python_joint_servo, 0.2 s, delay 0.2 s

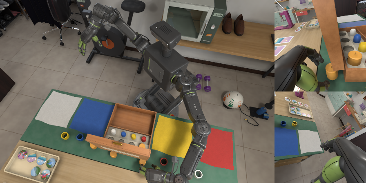R joints 146 41 -96 83 -76 98 -138, 441 -215 1170, 0 0 -100, 100 0 0, 96, tips 15 -12 123, 21 106 124, 4 106 125, -13 107 122, -28 104 102. L joints 92 66 -95 45 148 -79 -49, 522 464 836, -8 -51 -86, -86 48 -20, 48, tips 15 -15 124, 24 -78 126, 7 -79 126, -10 -40 66, -21 -39 60. Torso joints 226. Base. Camera 669 536 1864, -33 -43 -84, -81 59 1
right.servo_j([2.550, 0.717, -1.678, 1.454, -1.334, 1.712, -2.400])
right.gripper.move(0.096)
right.move_thumb(0.015, -0.012, 0.123)
right.move_index(0.021, 0.106, 0.124)
right.move_middle(0.004, 0.106, 0.125)
right.move_ring(-0.013, 0.107, 0.122)
right.move_little(-0.028, 0.104, 0.102)
left.servo_j([1.599, 1.145, -1.657, 0.787, 2.585, -1.373, -0.864])
left.gripper.move(0.048)
left.move_thumb(0.015, -0.015, 0.124)
left.move_index(0.024, -0.078, 0.126)
left.move_middle(0.007, -0.079, 0.126)
left.move_ring(-0.010, -0.040, 0.066)
left.move_little(-0.021, -0.039, 0.060)
torso.move(0.226)
base.move(0.000, 0.000, 0.000)

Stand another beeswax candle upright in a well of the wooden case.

right.servo_j([2.546, 0.720, -1.677, 1.462, -1.336, 1.710, -2.396])
left.servo_j([1.561, 1.140, -1.601, 0.837, 2.552, -1.325, -0.829])
left.move_thumb(0.016, -0.015, 0.124)
left.move_index(0.024, -0.079, 0.126)
left.move_middle(0.007, -0.080, 0.126)
left.move_little(-0.021, -0.039, 0.059)
torso.move(0.228)
